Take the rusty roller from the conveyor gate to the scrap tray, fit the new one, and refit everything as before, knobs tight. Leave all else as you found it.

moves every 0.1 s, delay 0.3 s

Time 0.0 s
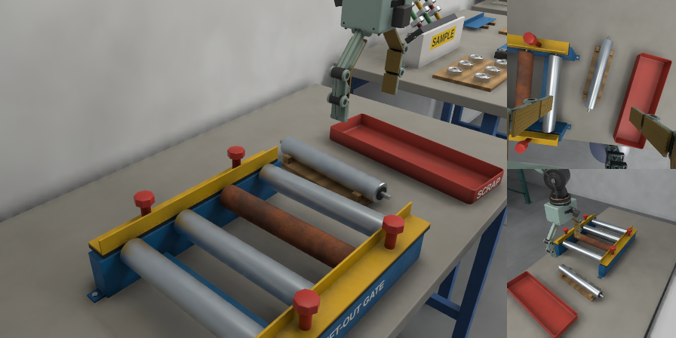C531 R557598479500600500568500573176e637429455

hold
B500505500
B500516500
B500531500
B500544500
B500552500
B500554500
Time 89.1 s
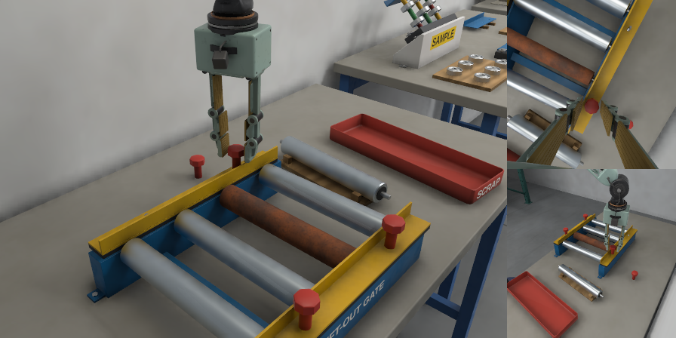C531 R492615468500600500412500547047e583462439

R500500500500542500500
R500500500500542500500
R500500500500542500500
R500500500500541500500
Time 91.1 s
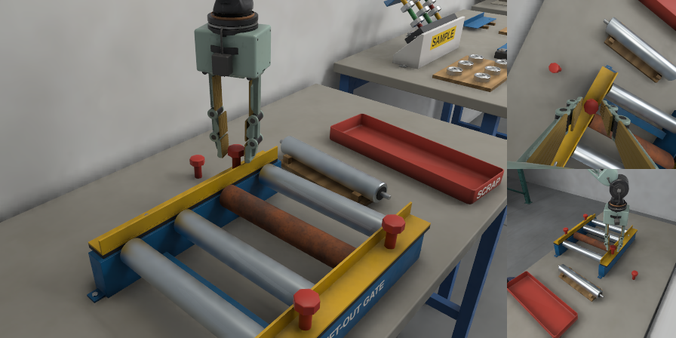C531 R492615468500600500590500456047e583462439

R500500500500538500460
R500501500500523500460
R500500500500504500460
R500499500500482500462
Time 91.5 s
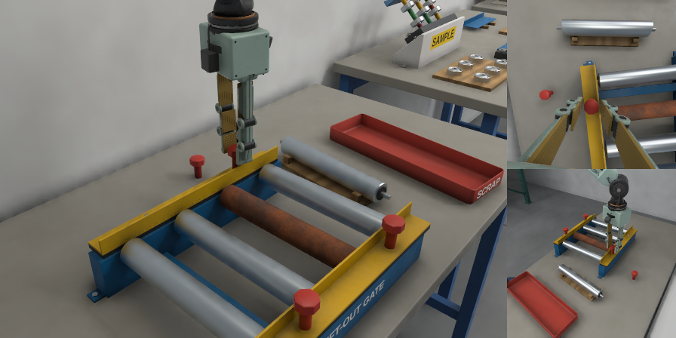C531 R492615468500600500548500412047e583462439

R500498500500466500500
R500498500500458500500
R500497500500457500500
R500497500500458500500
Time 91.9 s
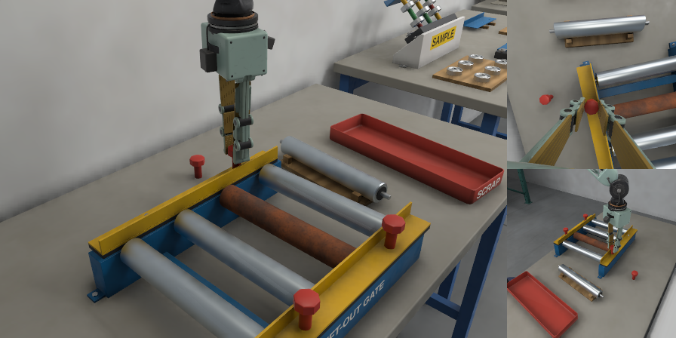C531 R492615468500600500551500414034e583462439

R500496500500459500500
R500496500500458500500
R501495500500458500500
R501495500500458500500
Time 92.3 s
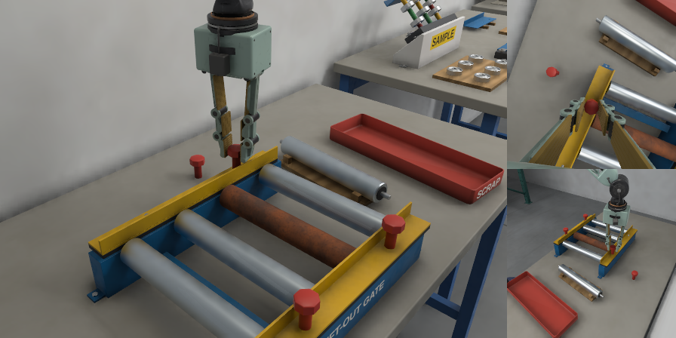C531 R492615468500600500592500461034e583462439

R501495500500459500500
R501495500500459500500
R501495500500458500500
R501495500500458500500
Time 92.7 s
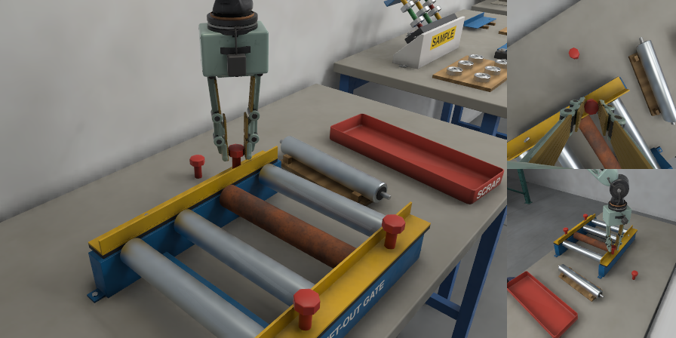C531 R491615468500600500598500522034e583462439

R501495500500458500500
R501495500500458500500
R501495500500459500500
R501495500500459500500
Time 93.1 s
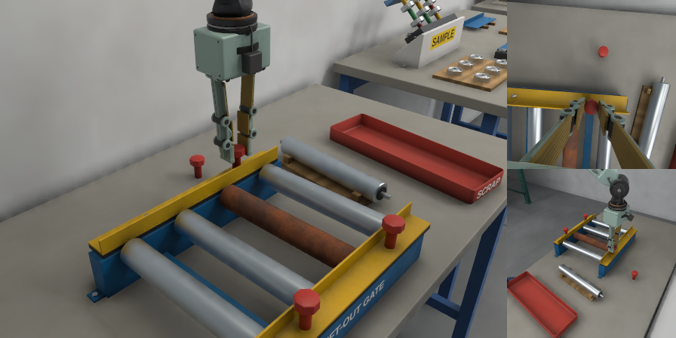C531 R491615468500600500567500574034e583462439

R501495500500458500500
R501495500500458500500
R501495500500458500500
R501495500500458500500
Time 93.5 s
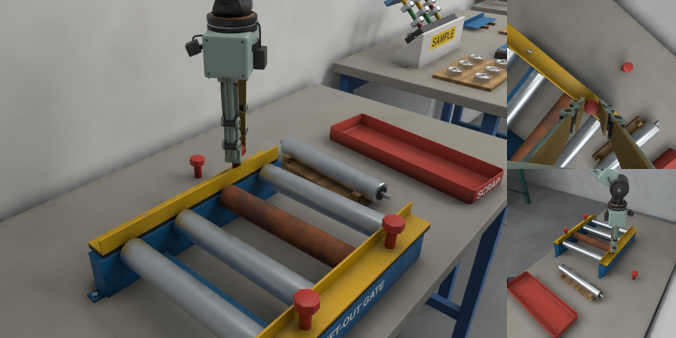C531 R491615468500600500512500599034e583462439

R501495500500458500500
R501495501500458500500
R501495501500458499500
R501495501500458499500
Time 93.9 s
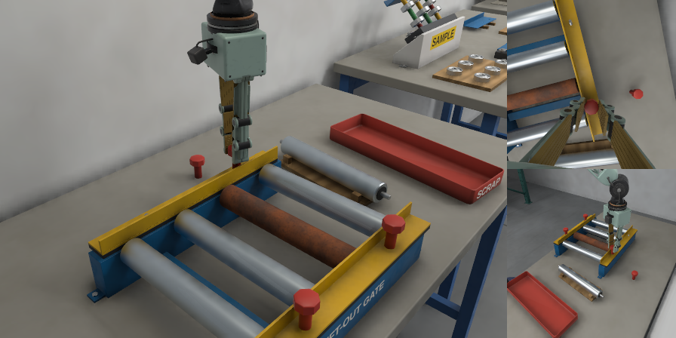C531 R491615468500600500451500587034e583461439

R501495500500459500500
R501495501500458500500
R501495501500458499500
R501495501500458499500
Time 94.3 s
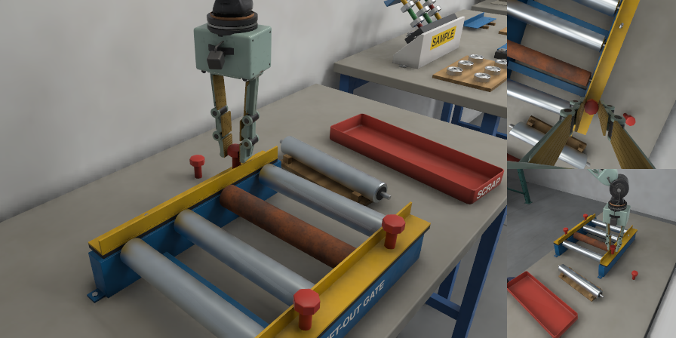C531 R491615468500600500410500543034e583461439

R501495501500458500500
R501495501500458500500
R500500500500458500500
R500502500500459499500
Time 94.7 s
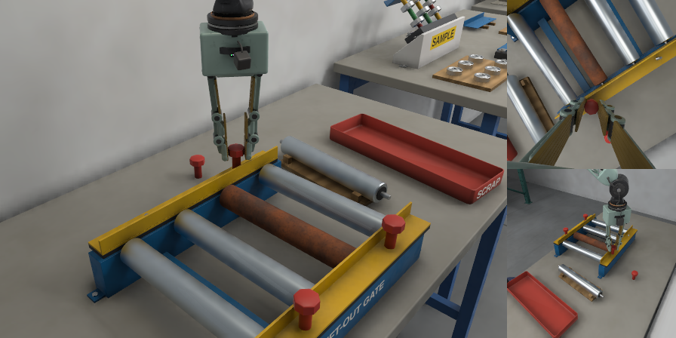C531 R492614468500600500402500482034e583461439

R500501500500459499500
R500500500500465500500
R501500500500481501500
R501500500500494500500
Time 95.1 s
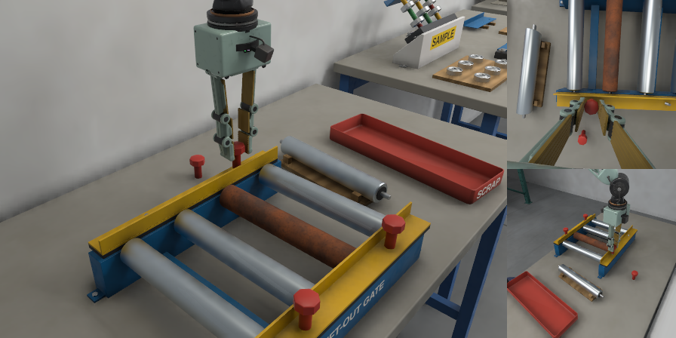C531 R492613468500600500430500428034e584461439

R500500500
hold
R500496500
R500486501
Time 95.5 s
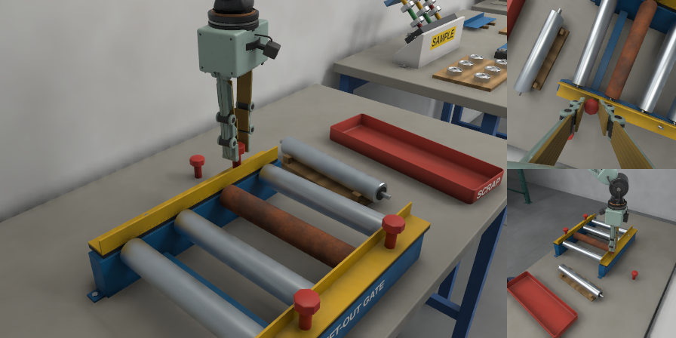C531 R492613468500600500450500413034e584461439

R499479504500504501500
R497478512500511500500
R495482522500520500500
R492491534499531499500
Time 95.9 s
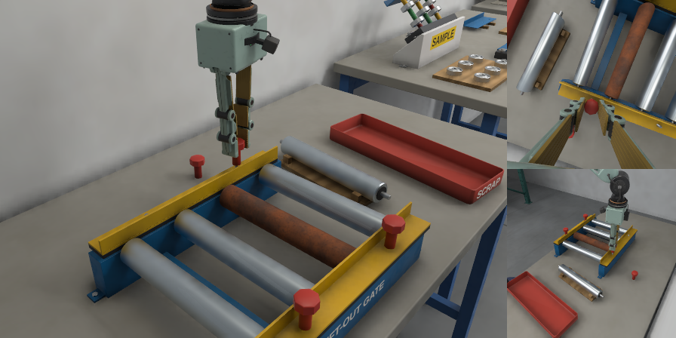C531 R492610468500600500450500414034e584460439

R490498543500539500500
R489502547500542500500
R490501547501543501500
R490500547502543501500
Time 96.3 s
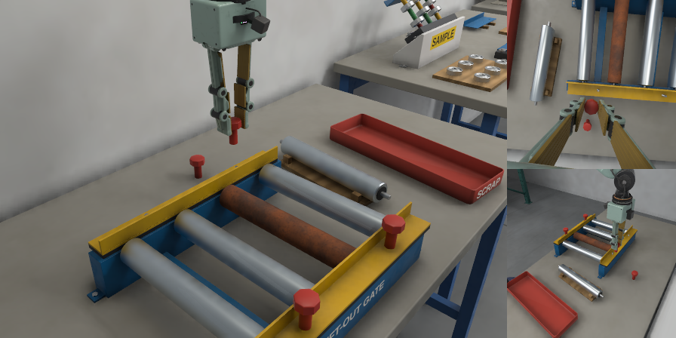C531 R489604479501600500423500437034e586460443

R490502546502543501500
R490505543502543500500
R491510539501543500500
R492515534501543501500
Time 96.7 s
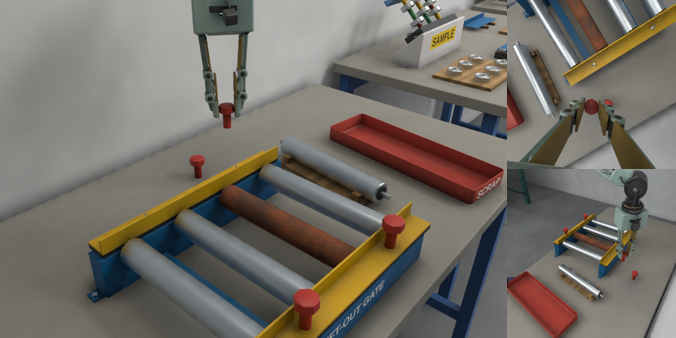C531 R485604499501600499400501495034e583470455

R494520528502542501500
R495524522502542501500
R495531517502543501500
R497536512501543500500
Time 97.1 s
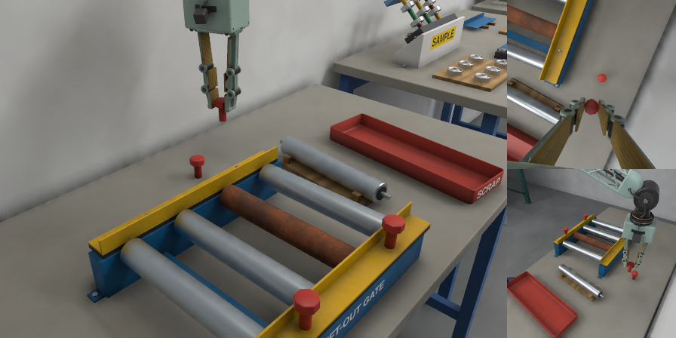C531 R482608515501600498417502555034e580482465

R498540508501542500500
R499543504501541501500
R500540501501537501500
R501532499501528501500
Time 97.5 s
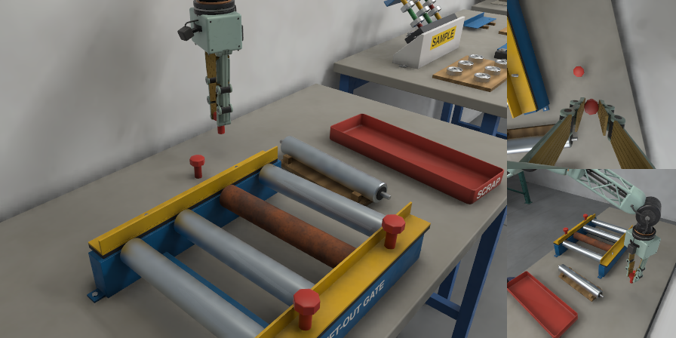C531 R480622521501600499466501594034e577493470

R500520499501519501500
R500510500
R500504500500502500500
R500502500
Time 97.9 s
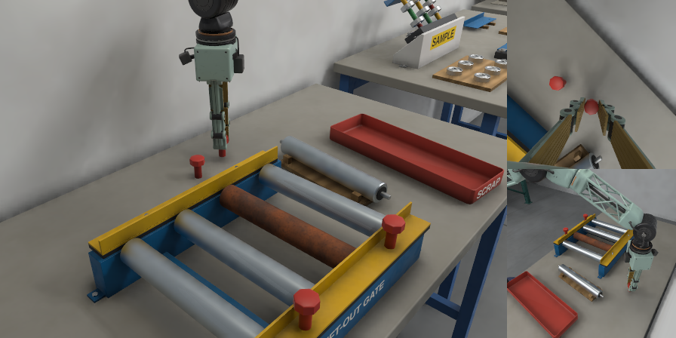C531 R480637522501600500514500599034e574501472

R500501500500500500520
hold
hold
hold
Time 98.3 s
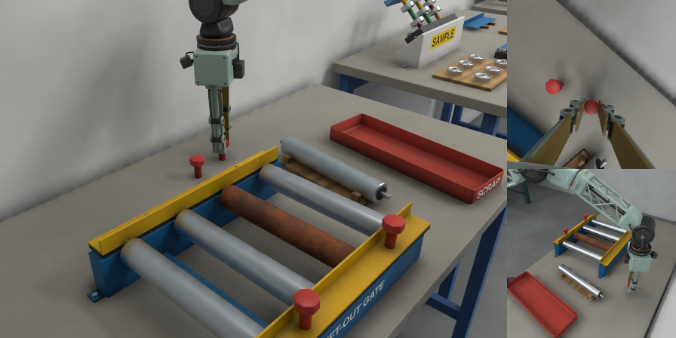C531 R480639522500600500518500598034e573503472

hold
hold
hold
hold
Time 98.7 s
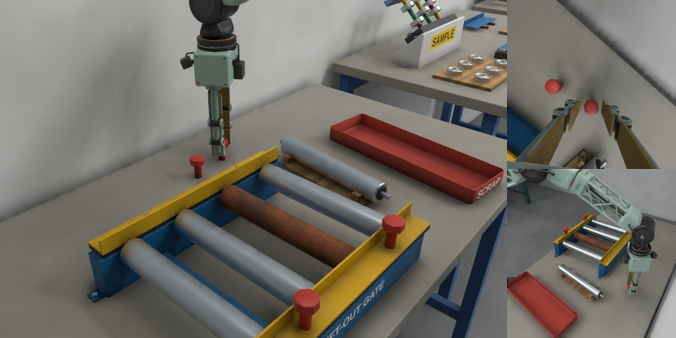C531 R480639522500600500518500598054e573502472

hold
hold
R500501500
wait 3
R499488500500497500500
R499473500500493500500
R500456499500489500500
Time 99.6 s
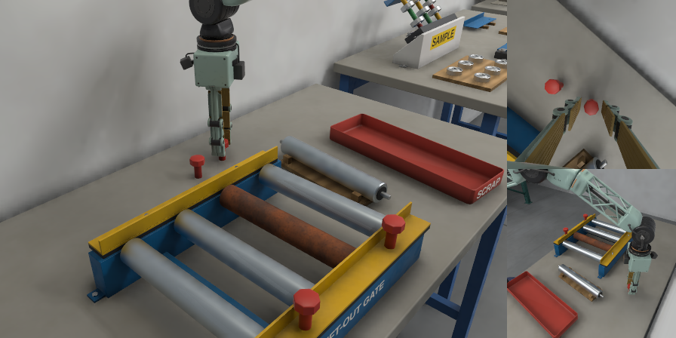C531 R480639522500600500518500598054e573503472

R500447498500487500500
R499442493500484499500
R499443485500482499500
R497454470499481499500
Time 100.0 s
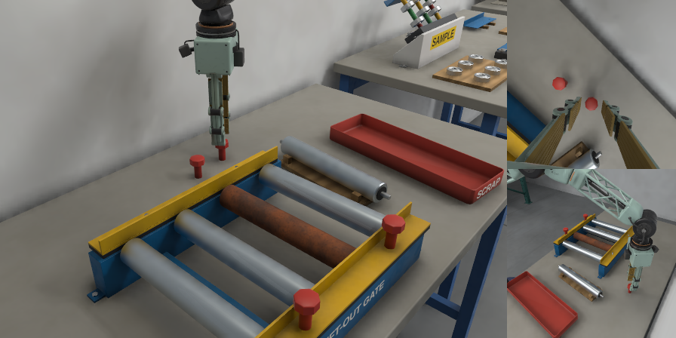C531 R480629522500600500509500600054e575497471

R495466456499480499503
R494482445500481499500
R494492440500483499505
R494498439500484499500
